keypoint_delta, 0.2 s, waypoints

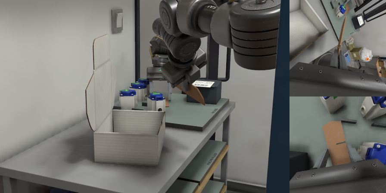R 62 390 1547, -1 93 -37, -100 0 4, 60. L 113 232 1055, 15 68 71, 80 -51 32, 2. Base. Camera 424, 0 24 97, 100 0 0

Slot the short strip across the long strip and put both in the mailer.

R500486500495501500504500500 L517488480474512495478503498 B500500500
